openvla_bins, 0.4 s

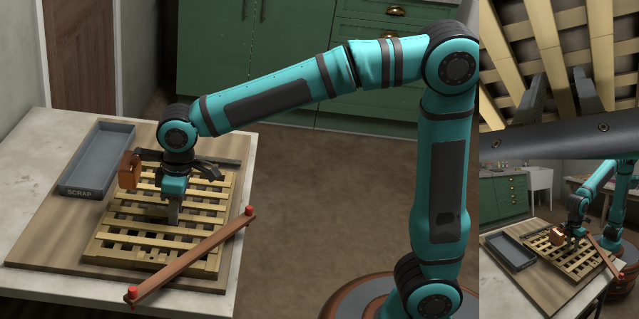R -145 124 1346, -9 85 52, -9 52 -85, 35. Camera 1621, 8 -85 -52

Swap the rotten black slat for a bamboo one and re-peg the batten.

137 96 94 130 108 115 106
